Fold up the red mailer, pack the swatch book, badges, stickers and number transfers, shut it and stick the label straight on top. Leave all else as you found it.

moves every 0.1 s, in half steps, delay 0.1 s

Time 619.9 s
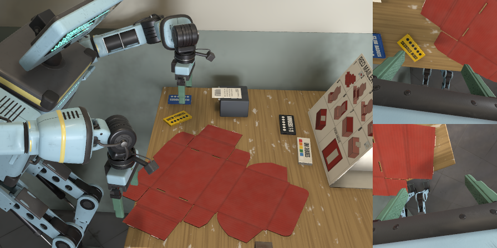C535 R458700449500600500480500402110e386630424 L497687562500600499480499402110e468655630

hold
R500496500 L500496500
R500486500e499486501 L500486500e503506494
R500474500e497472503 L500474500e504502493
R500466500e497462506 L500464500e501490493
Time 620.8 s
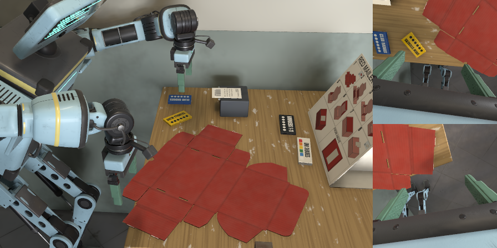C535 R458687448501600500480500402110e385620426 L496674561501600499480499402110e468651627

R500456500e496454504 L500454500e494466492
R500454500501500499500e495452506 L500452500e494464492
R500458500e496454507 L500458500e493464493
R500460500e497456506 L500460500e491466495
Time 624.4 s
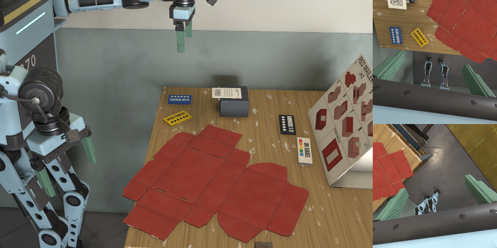C535 R435653418512599497441505420110e354585422 L497640561500600499480499402110e452616617

R455542484511522491500
R462550498514522491500
R471552514515518492500
R484558526515512489500e462576482
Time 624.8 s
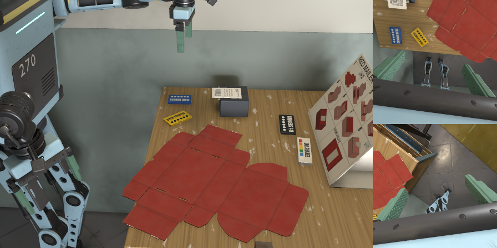C535 R425663415519598504428517432110e340596417 L497640561500600499480499402110e452616617

R507562525506500484500e474594481
R532564515492482476500e488600484
R551554509482472470500e498596490
R555550523482472473500e507598498
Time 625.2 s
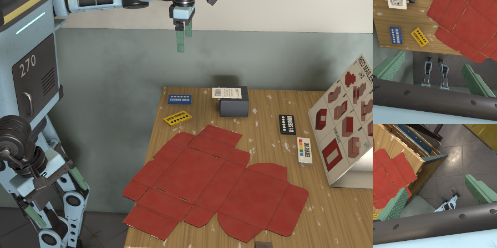C535 R429677419533594506436527428110e334615413 L497639562500600499480499402110e452616617

R544548550492480482500e520594502
R533540573502490491500e526576504
R525528585507494498500e534564507
R523528594507492501500e543560509
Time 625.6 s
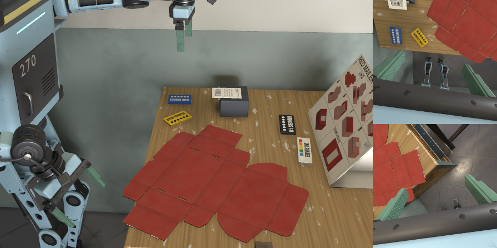C535 R438686432542590508449531420110e338635413 L497639562500600499480499402110e452616617

R529514593506490500500e549554512
R529506593503488500500e556546513
R527502595501488499500e560536514
R529492593500488497500e562528515
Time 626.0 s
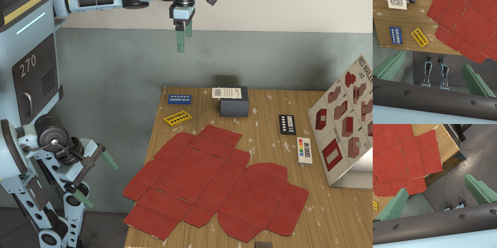C535 R444690453541590514455533417110e348647416 L497640562500600500480499402110e453616617

R527486586498486496500e560522517
R522486582497486494500e557516517
R519484577497488494500e556510518
R518480570494488495500e555504517
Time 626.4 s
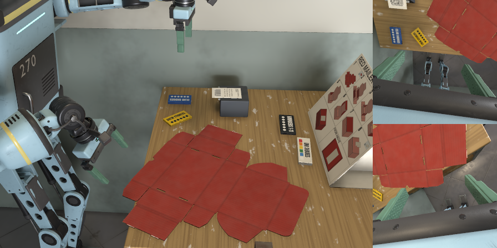C535 R449687472543589517465533412110e362653419 L497640562500600500480499402110e452616617

R514482562494488495500e550502516
R510484555494490495500e543500515
R509482546495492493500e536496514
R506482538497494494500e530494511
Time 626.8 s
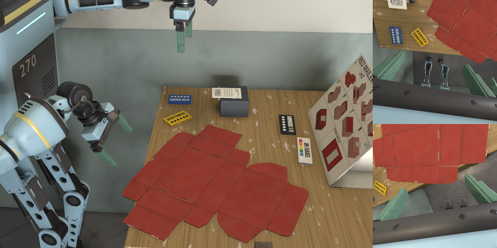C535 R452683485545588516473530408110e373653423 L497640562500600500480499402110e453616617

R503488532497494497500e526496510
R503492524497494497500e522498509
R504492514497496497500e514496505
R500498508
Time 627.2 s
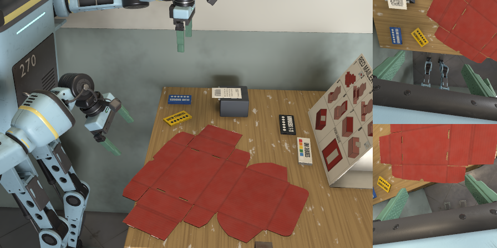C535 R453680491547587516478529407110e379652425 L497640562500600499480499402110e452616617

hold
hold
hold
hold
B501497502
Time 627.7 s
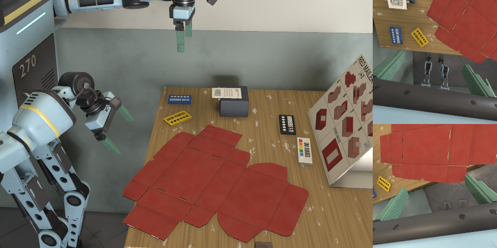C535 R453680492547587516479528407110e380652426 L497640562500600499480499402110e453616617

B503493505
B505488508
B507483510
B509479513
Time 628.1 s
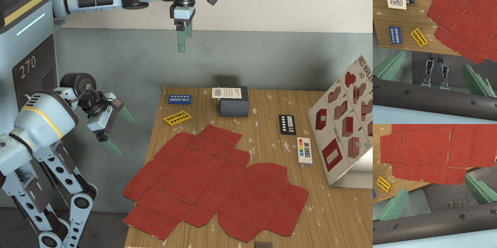C535 R455680490547587516480528406110e383652423 L497639560500600499481499402110e452616615

B511476516
B512472519
B513469520
B514467521
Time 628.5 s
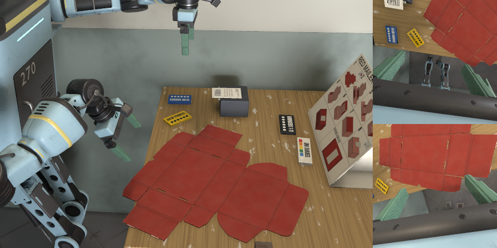C535 R461680483546587519485528405110e391652413 L500640556500600499487499401110e452616609

B515466523
B516464524
B516464524
B516464524
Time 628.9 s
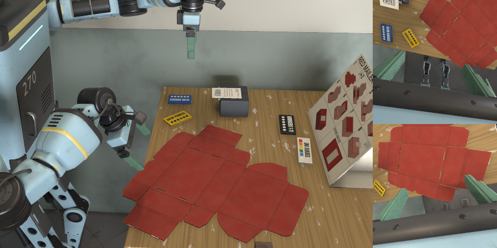C535 R470680474544587522492528404110e405652400 L503639549500600499494499400110e452616599

B515465523
B515466522
B514468521
B513470519
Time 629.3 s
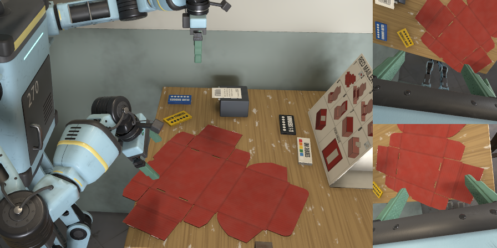C535 R479680466543587525499528404110e420652387 L507639543500600499501499400110e452616589

B511473517
B510477515
B508481513
B506485510
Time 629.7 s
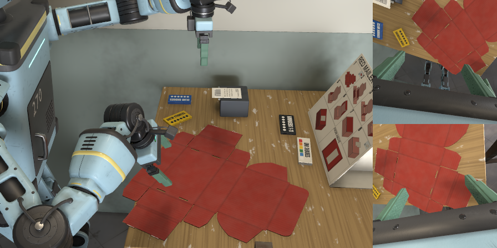C535 R486680460541587527503528404110e432652378 L510639538500600499506499400110e453616581

B504490507
B503495504
hold
hold
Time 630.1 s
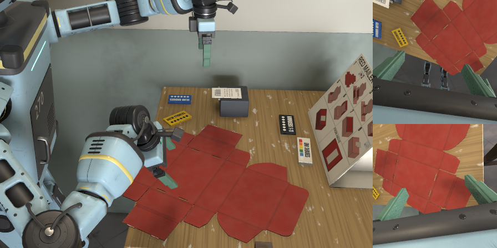C535 R489680458541587528505528404110e437652375 L512639537500600499508500400110e454616578

hold
hold
hold
hold
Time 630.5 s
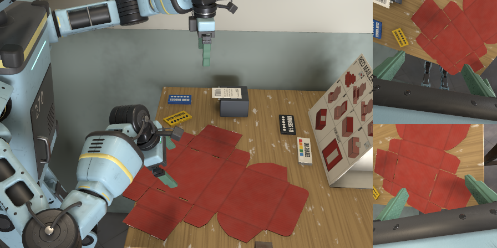C535 R489680458541587528505528404110e437652375 L511639538500600499508499400110e454616578

hold
hold
L487536520500492500475e489512542
L472572542500484500500e476520580
L466588555500482500500e466518591
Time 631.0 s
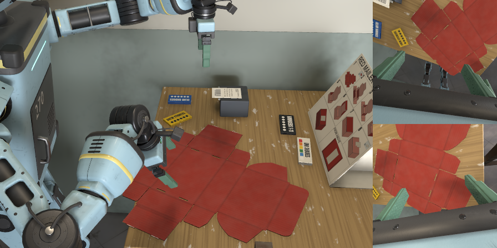C535 R489680458541587528505528404110e437652375 L511642539500600500510500400104e453617582

L467584554500482500500e463510580
L467586551499482501500e464522570
L467586548499482501500e465536563
L467586548500482500500
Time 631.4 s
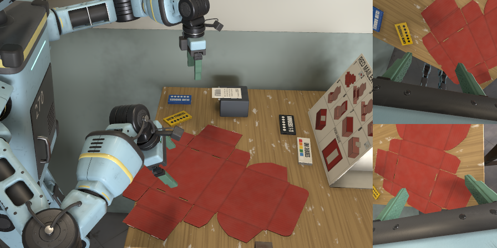C535 R489680459541587528505528404110e437652375 L503661551500600500524500403085e445621600

L467584551500482500500
L467582551500482500500
L468584550500482500500
L468584550500482500500
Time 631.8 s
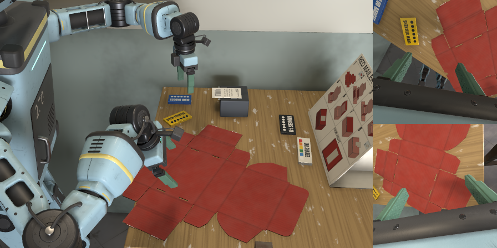C535 R489680458541587528505528404110e437652375 L496680562500600500537500407085e437631611

L468584550500482500500
L468584550500482500500
L468584550500482500500
L467584548500482500500
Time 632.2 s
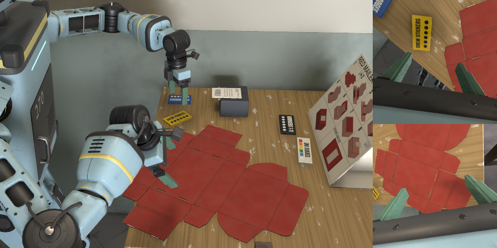C535 R489680458541587528505528404110e437652375 L489699573500600500550500413085e427639619

L470578545500484500500
L482548529500490500500
L493514510
hold
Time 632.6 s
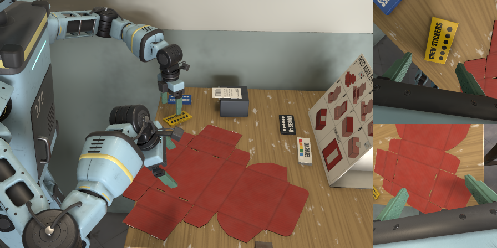C535 R489680459541587528505528404110e437652375 L483715582500600500559500419085e420644624

hold
L523540507
L540574515501500501492
L530566511
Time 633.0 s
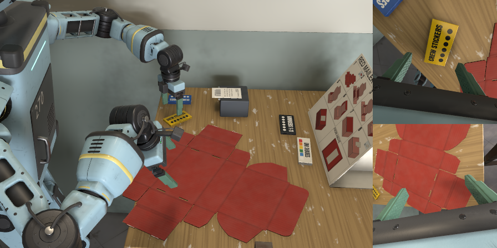C535 R489680458541587528505528404110e437652375 L485718582501600500559499420085e421646623

L513536504
L500522500
L499522499
L500516500
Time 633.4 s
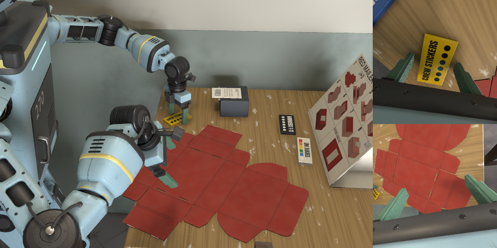C535 R489680458541587528505528404110e437652375 L489728584500600500559500420077e424650619

hold
hold
hold
L500508500501500501494
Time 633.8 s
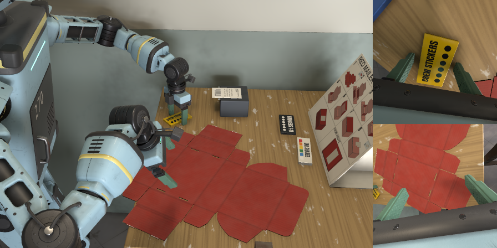C535 R489680458541587528505528404110e437652375 L489729584500600499559499419076e423651619

L500506500
L500504500
L499502501501500501494
hold
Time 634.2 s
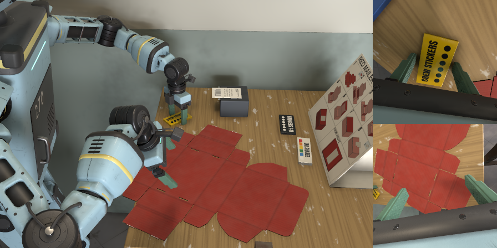C535 R489680458541587528505528404110e437652375 L489729584500600499559499419070e423651619

L499502501501500501494
hold
L500502503500500500494
hold
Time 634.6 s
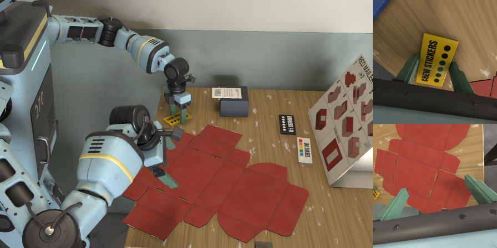C535 R489680458541587528505528404110e437652375 L489729584500600500559500419058e424651619

L499502501501500501494
hold
hold
L499462501e499478510
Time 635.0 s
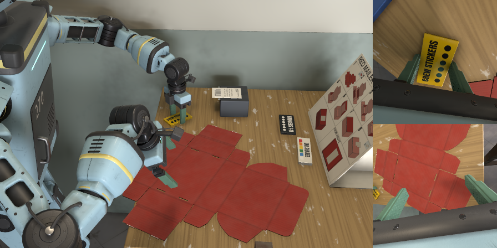C535 R489680458541587528505528404110e437652375 L489729584500600500559500419054e424651618

L500424506500504500500e495460520
L504422522500514500500
L501448544500524500500
L503472554499530501500
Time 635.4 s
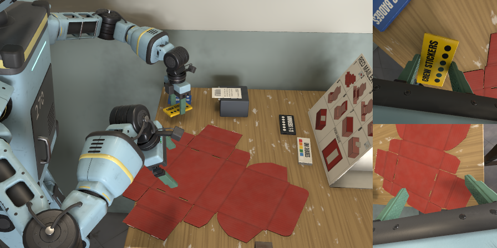C535 R489680458541587528505528404110e437652375 L489717586500600500555500417054e423645622

L504490558499532501500
L504500558500532500500
L504500558500532500500
L503500559500532500500
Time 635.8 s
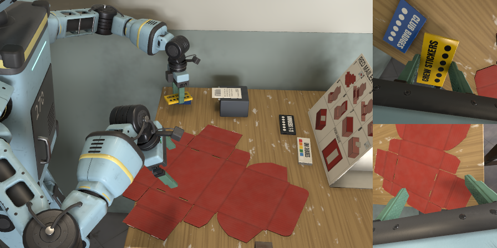C535 R489680458541587528505528404110e437652375 L490713598500600500534500406054e419642625

L503500559500532500500
L501504558500534500500
L503510554501532499500
L504534544501524499500
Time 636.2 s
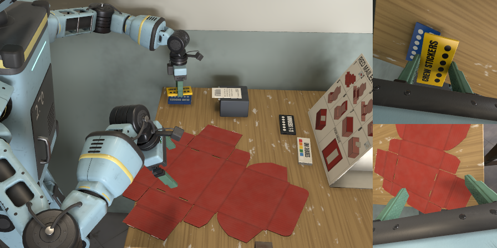C535 R489680458541587528505528404110e437652375 L490714611500600499509499400054e416641627

L502556531501518501500
L501550517e509514490
L502526504e505504494
L501514499
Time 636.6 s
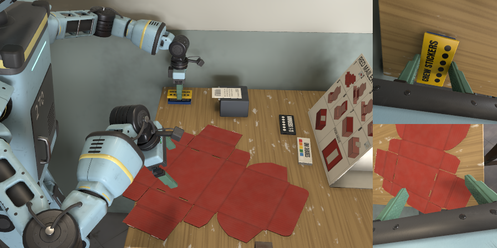C535 R489680458541587528505528404110e437652375 L491723619499600500495500400054e417645625

L499514499500500500500
hold
L500502500
hold
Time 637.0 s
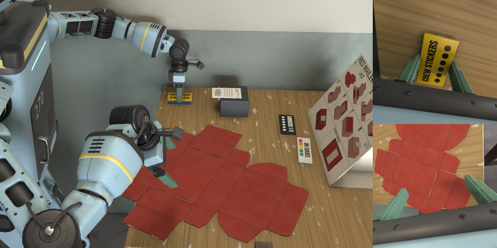C535 R489680458541587528505528404110e437652375 L491725619500600500495500400054e418645625

hold
L500500500500500500523
hold
hold
hold
